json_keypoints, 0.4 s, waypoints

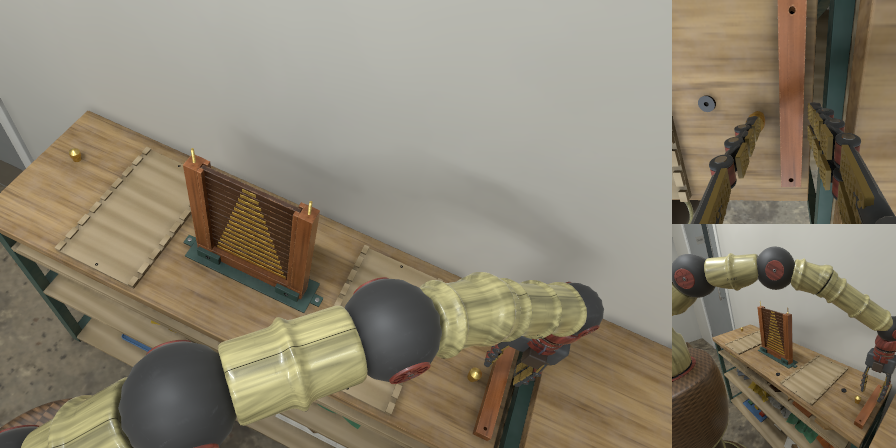R 599 -541 81, 0 2 -100, 5 -100 -2, 52. Base. Camera 72 -278 1103, 54 15 -83, 42 -90 12
{"arm": {"points": [599.3, -542.8, 200.9, 597.2, -504.9, 81.4, 600.7, -577.0, 80.3]}, "base": [0.0, 0.0, 0.000]}

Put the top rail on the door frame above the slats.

{"arm": {"points": [599.3, -552.8, 192.0, 599.2, -515.9, 72.3, 600.2, -588.2, 71.8]}, "base": [0.1, -0.5, 0.000]}
